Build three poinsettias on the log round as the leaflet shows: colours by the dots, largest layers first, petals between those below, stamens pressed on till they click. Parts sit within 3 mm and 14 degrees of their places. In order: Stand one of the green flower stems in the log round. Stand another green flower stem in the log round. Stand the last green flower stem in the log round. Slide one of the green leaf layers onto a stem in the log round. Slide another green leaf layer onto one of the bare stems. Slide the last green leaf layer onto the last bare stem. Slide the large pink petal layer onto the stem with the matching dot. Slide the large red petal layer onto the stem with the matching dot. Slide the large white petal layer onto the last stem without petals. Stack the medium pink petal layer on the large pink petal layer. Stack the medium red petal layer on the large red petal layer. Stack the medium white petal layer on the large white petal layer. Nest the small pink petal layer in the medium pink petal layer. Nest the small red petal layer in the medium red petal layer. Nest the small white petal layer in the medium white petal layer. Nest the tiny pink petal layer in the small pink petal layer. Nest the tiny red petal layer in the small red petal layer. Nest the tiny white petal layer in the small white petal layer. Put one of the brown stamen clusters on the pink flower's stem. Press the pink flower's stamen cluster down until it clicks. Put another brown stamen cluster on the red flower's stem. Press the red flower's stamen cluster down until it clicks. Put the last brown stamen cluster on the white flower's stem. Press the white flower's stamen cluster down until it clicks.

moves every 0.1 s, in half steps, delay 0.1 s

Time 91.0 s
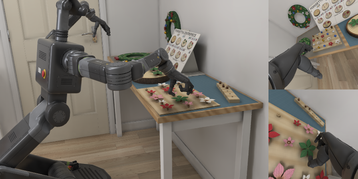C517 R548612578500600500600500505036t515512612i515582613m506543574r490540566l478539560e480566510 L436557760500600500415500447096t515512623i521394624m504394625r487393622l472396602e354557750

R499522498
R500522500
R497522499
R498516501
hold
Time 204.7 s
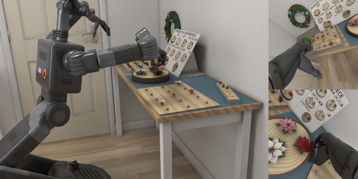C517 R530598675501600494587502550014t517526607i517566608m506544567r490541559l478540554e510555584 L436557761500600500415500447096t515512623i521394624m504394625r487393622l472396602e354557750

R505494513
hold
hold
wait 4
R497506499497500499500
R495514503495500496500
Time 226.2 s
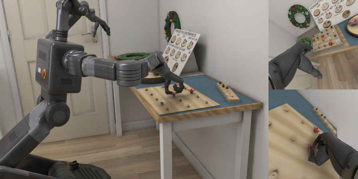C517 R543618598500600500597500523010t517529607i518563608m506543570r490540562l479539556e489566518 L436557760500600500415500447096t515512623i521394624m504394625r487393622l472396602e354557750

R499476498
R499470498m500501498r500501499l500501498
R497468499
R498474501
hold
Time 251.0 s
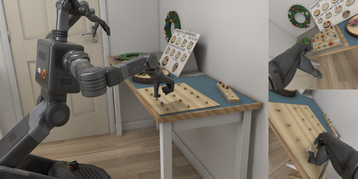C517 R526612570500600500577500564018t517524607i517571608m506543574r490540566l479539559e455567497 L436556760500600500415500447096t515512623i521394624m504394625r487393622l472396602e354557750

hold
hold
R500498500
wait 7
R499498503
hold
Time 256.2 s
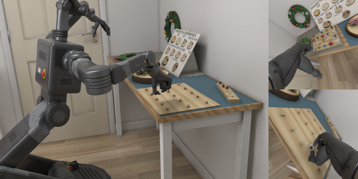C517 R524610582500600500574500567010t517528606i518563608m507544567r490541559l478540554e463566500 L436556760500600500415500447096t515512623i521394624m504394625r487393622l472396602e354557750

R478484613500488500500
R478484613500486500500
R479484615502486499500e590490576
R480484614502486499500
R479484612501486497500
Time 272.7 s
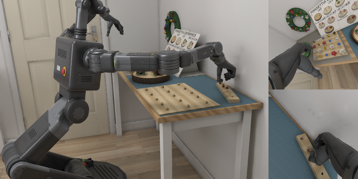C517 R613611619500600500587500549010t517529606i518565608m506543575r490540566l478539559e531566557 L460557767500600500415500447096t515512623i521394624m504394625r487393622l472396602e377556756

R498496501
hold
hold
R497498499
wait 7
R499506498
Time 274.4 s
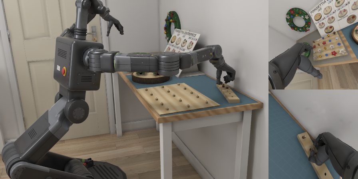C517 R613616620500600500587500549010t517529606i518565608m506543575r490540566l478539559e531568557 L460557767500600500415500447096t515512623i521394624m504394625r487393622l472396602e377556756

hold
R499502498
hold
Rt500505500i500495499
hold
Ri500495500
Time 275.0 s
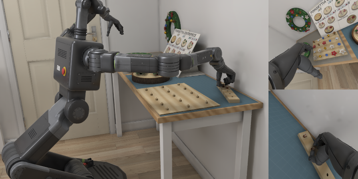C517 R613618620500600500587500549006t517532606i518562608m506543575r490540566l478539559e531569557 L460557767500600500415500447096t515512623i521394624m504394625r487393622l472396602e377556756

Ri500495500
Ri500495500
Rt501501500i501495500
Rt500499499i500499499
Rt501502498i501498498m500500497r500500498l501500498
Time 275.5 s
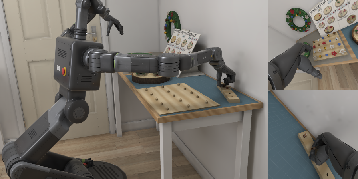C517 R613618620500600500587500549002t517533606i519557608m506543575r490540566l478539559e531569557 L460557767500600500415500447096t515512623i521394624m504394625r487393622l472396602e377556756

Ri500499498r500500497
Rt500503499i500497499m500500497r500500497l501500497
R497494499m500500497r500500497
R497490499m500500497r500500497l500500498
R499482498m500500497l500501498
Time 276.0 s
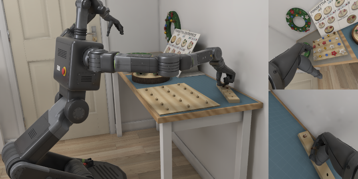C517 R613617620500600500587500549001t517534606i518557608m506543570r490540562l479539556e531569557 L460557767500600500415500447096t515512623i521394624m504394625r487393622l472396602e377556756

R499476498m500500497r500501498
R499470498
R497470499
R497476499
R497486499m500501499r500501499l500501499
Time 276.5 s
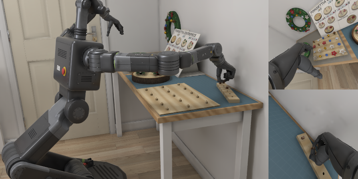C517 R613612620500600500587500549001t517534606i518557608m507543567r490541560l479540554e531567557 L460557767500600500415500447096t515512623i521394624m504394625r487393622l472396602e377556756

hold
hold
hold
R492494507
R482488517499498498500
R462478535499494498500
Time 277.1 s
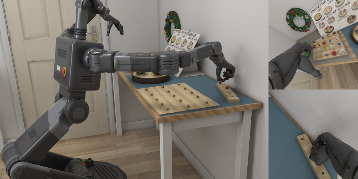C517 R612611620500600500587500549001t517534606i518557608m507544566r490542559l479541553e531566557 L460557767500600500415500447096t515512623i521394624m504394625r487393622l472396602e377556756

R446472550500492500500e499484498
R430468568500492500500e498480501
R423470576500492500500e504484511
R419478581502488499500e503490514
R418486579502484499500e505494518
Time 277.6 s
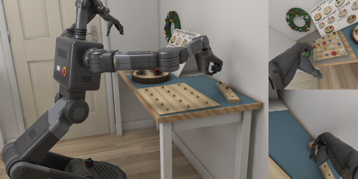C517 R598604635501600500584499554001t517534606i518557608m507544566r490542559l479541553e531563557 L460557767500600500415500447096t515512623i521394624m504394625r487393622l472396602e377556756

R416488580502482499500e505494522
R415492581502484499500e508496532
R416490583502484499500e509494536
R416490583503484501500e510494543
R415492581503484501500e510496547
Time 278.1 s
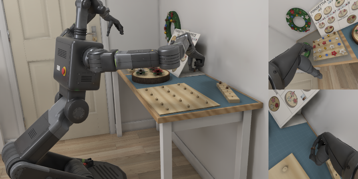C517 R576602657502600501575498566001t517534606i518557608m507544566r490542559l479541553e533561565 L460557767500600500415499447096t515512623i521394624m504394625r487393622l472396602e377557756

R416492583502484499500e508494552
R416492583502482499500e507494558
R415492581502482499500e505492563
R415492581502484499500
R413492582502484499500
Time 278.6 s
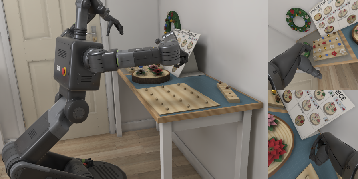C517 R556601678502600503565496576001t517534606i518557608m507544566r490542559l479541553e535560578 L460557767500600500415500447096t515512623i521394624m504394625r487393622l472396602e377556756

R416490583502486499500
R416490583502486499500
R417492582502486499500e489488584
R416492580502486499500
R422492575502488499500
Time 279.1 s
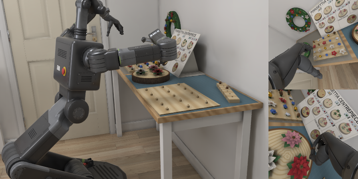C517 R538600696503600504556495582001t517534606i518557608m507544566r490542559l479541553e534559593 L460557767500600500415499447096t515512623i521394624m504394625r487393622l472396602e377556756

R429490566502490499500
R449494549
R468496529500496500500
R485496510
hold
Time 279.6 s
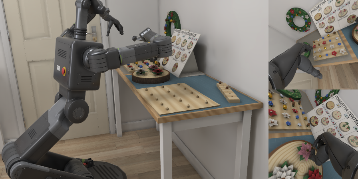C517 R525598709503600504551495586001t517534606i518557608m507544566r490542559l479541553e530557608 L460557767500600500415500447096t515512623i521394624m504394625r487393622l472396602e377556756

hold
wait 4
R502498495
hold
hold
R499498498
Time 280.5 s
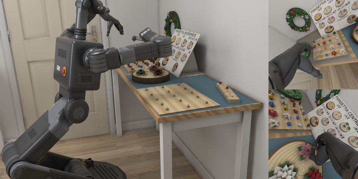C517 R525598709503600504551495586001t517534606i518557608m507544566r490542559l479541553e530557609 L460557767500600500415500447096t515512623i521394624m504394625r487393622l472396602e377556756

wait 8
R498504496
R496512497
R495518496
R496518497e499504503
R498516496
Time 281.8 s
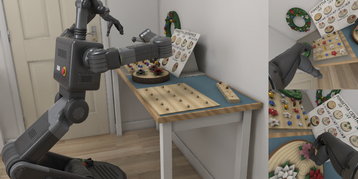C517 R524601709503600504551495586001t517534606i518557608m507544566r490542559l479541553e530559609 L460557767500600500415500447096t515512623i521394624m504394625r487393622l472396602e377556756

R499512498
R499510498
R501508497
hold
hold
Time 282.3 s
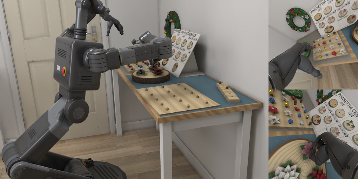C517 R524604709503600504551495586001t517534606i518557608m507544566r490542559l479541553e530560609 L460557767500600500415500447096t515512623i521394624m504394625r487393622l472396602e377556756

hold
Rt500501500
Ri500499500
Rt500499500i500501500
Rt500499500
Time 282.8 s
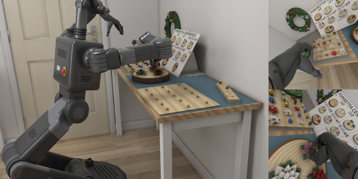C517 R524604709503600504551495586002t517534606i518557608m507544566r490542559l479541553e530560608 L460557767500600500415500447096t515512623i521394624m504394625r487393622l472396602e377556756

Rt500498500i500502500
Rt500497500i500503500
Rt500496500i499504500
Rt500498500i499504500m500499503r500500502l500500502
Rm500499505r500498503l500498503
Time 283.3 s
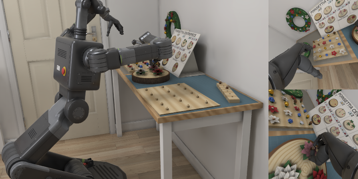C517 R524604709503600504551495586008t517530606i518562608m507544566r490542559l479541553e530560608 L460557767500600500415500447096t515512623i521394624m504394625r487393622l472396602e377556756

Rt500501500m500500506r500498504l500498503
Rm500500505r500498503l501498503
R499492498498500501500r500500502
R499484498495500503500r500500502
R499478498495500503500m500500501l500500501
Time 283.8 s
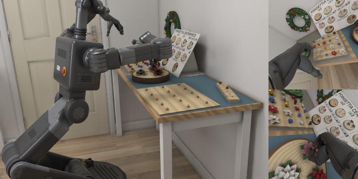C517 R524603709502600503551497586008t517530606i518564608m507543573r490540564l479538558e530559609 L460557767500600500415500447096t515512623i521394624m504394625r487393622l472396602e377556756

R499480498496500505500r500500502l500500501
R500488496
R501492497498500501500l500501501
hold
Rt500503500i500497499
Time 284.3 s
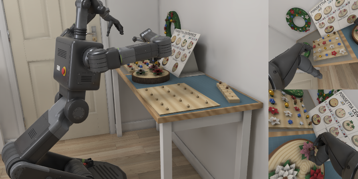C517 R524601709500600500551500586008t517530606i518564608m507543574r491540566l479539559e530558610 L460557767500600500415500447096t515512623i521394624m504394625r487393622l472396602e377556756

Rt500505500i501494499
Ri501495500
Ri501495500
Ri500495500
Rt500501500i500495500
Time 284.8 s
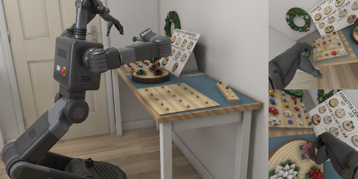C517 R524601709500600500551500586000t517535606i519557608m507543574r490540566l479539560e529558610 L460557767500600500415500447096t515512623i521394624m504394625r487393622l472396602e377556756

Rt500502500i500495500
Rt500503500i500496500
Rt500503500
Rt500504500
Rt500504500
R499502498t500504500
R499506498t501502498i501497498m500500499r500501499l500500499
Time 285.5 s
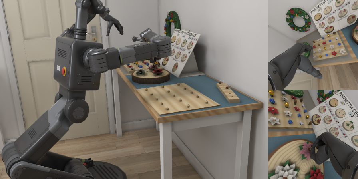C517 R524601709500600500551500586000t517540607i519552608m507543574r490540566l479539560e529558610 L460557767500600500415500447096t515512623i521394624m504394625r487393622l472396602e377556756

R499512498i501496498m500500497r500500497l500500498
R500512496l500500497
R500514496t500502499m500500497r500500497
R500518496t501508496i501493496m500500497l500501498
R498524496t501514493i502488493m500500497r500501498l500501498
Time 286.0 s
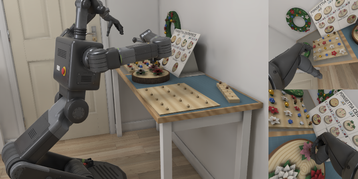C517 R524602709501600501551499586000t518540605i520551607m507543570r491540563l479539557e530559610 L459557767500600500415500447096t515512623i521394624m504394625r487393622l472396602e377556756

R498528496t502516491i502486491m500500497r500500497l501501498
R500528496m500500497l501501498
R499532494m500500497r499500497l500501498
Rm500500497r499501497l500500498
R499532494l500500498
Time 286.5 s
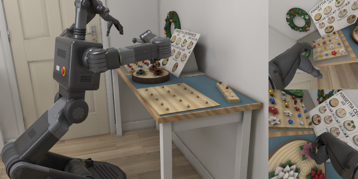C517 R524603710501600502551498586000t517540604i520550606m507543566r490540559l479541554e530559610 L459557767500600500415500447096t515512623i521394624m504394625r487393622l472396602e378556756

Rm500501498r500501498l500501498
hold
Rm500501499r500501499
Rr500502499
hold
R501528493
R501520493
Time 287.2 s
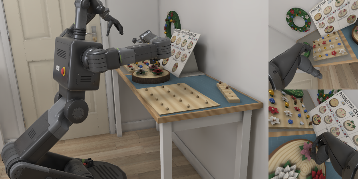C517 R524603709501600502551498586000t517540604i520550606m507545563r490543556l478542551e530560610 L459557767500600500415500447096t515512623i521394624m504394625r487393622l472396602e378556756

R499510494
R500498496
R500488496e498484501
R500482496
R497480495500500500500
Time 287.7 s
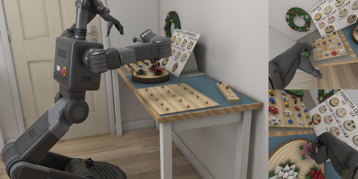C517 R524601709500600500551500586000t517541606i520550607m507545563r490543556l478542551e529557610 L460557767500600499415499447096t515512623i521394624m504394625r487393622l472396602e378557756

Ri503486490
R498494496
hold
hold
R508498489t503513492i503489492r500500501
R518498479500502500500t502503497i501499497m500498503r500498503l501498502
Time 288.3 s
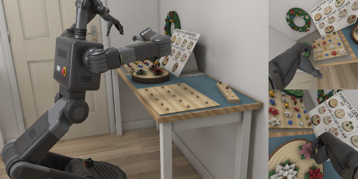C517 R524600709500600500551500586000t517541606i519550607m507545563r490543556l478542551e529556610 L460557767500600500415500447096t515512623i521394624m504394625r487393622l472396602e378556756

R537500459t501491501i499512500m500499507r500499505l501497506
R552502444500504500500t500488500i498516501r500498505l501498507
R563502431500508500500t499488502i498514502m499500506r500499504l500499505
R568502424500512500500t500493500m499500505r500500502l500500503
R572504419500514500500t500497500r500500502e514504426
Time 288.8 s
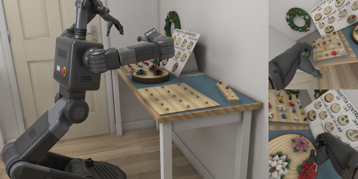C517 R535600698500600500554500584010t517529606i518566608m506543571r490541562l479539558e533559596 L460557767500600500415500447096t515512623i521394624m504394625r487393622l472396602e378556756

R577506416500514500500r500500502e510502424
R581504414500514500500t500500501i500499500r500500502e507504421
R582504412500514500500r500500502e503508423
R580506413500514500500t500501500e500508425
R580506413500514500500
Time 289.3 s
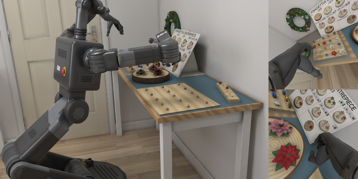C517 R552601680500600500563500578012t517528607i518566608m506543574r490541565l479539559e535559581 L460556767500600500415500447096t515512623i521394624m504394625r487393622l472396602e377557756

R580504413500514500500
R580504413500516500500
R580506413500516500500
R581506414500516500500
R580506413500514500500e490502457
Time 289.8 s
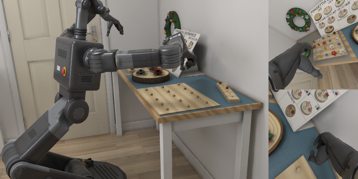C517 R573603657500600500573500569011t517528606i518566608m506543574r490541566l479539559e533563563 L460557767500600500415500447096t515512623i521394624m504394625r487393622l472396602e377557756

R580504413500514500500
R580504413500514500500
R580506413500516500500
R581508414500516500500
R579508415499516498500
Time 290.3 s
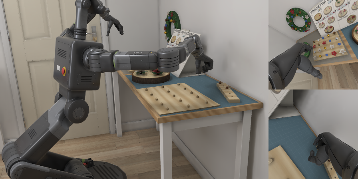C517 R592605637499600500581500559011t517528606i518566608m506543574r490541566l479539559e531564555 L460557767500600500415500447096t515512623i521394624m504394625r487393622l472396602e377556756

R577512416499512498500e496504489
R576516415499510498500e499504494
R573516421500510500500e497506499
R563516431500508500500e502508508
R544512451499506498500
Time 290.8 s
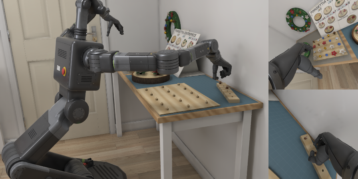C517 R611609617499600500586501551011t517528606i518566608m506543574r490541566l479539559e530565554 L460557767500600500415500447096t515512623i521394624m504394625r487393622l472396602e377556756

R528506468
R511500487
R503498494 L497498499
hold
hold
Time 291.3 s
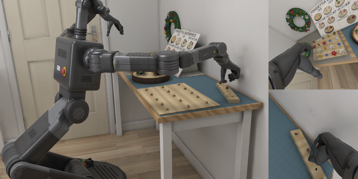C517 R616610611500600500587500549011t517528606i518566608m506543574r490541566l479539559e531566555 L460557767500600500415500447096t515512623i521394624m504394625r487393622l472396602e377556756

hold
hold
R498498501
R496498502
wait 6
R498506501
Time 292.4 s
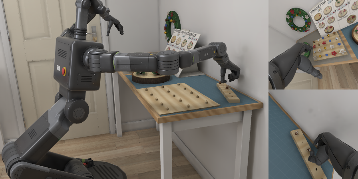C517 R616610612500600499587500549011t517528606i518566608m506543574r490541566l479539559e531566555 L460556767500600500415500447096t515512623i521394624m504394625r487393622l472396602e377556756

R498516501
R498526501
R498526501
R498524501
R498518501
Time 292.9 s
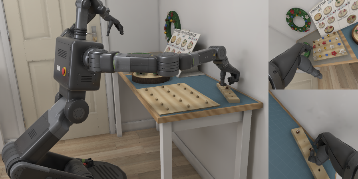C517 R616616612500600499587500549011t517528606i518566608m506543574r490541566l479539559e531568555 L460557767500600500415500447096t515512623i521394624m504394625r487393622l472396602e377556756

R498510501
hold
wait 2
Rt500504500i500495500
hold
R499498498i500495500
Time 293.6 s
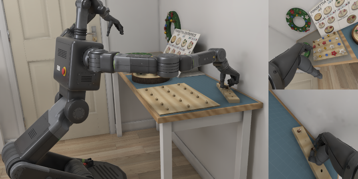C517 R616618612500600499587500549010t517529606i518565608m506543574r490541566l479539559e531569555 L460556767500600500415500447096t515512623i521394624m504394625r487393622l472396602e377556756

Rt500502500i501494500
Rt500502500i501494500
Rt500502500i501494499
Rt500503500i500494499
Rt500500499i500498499
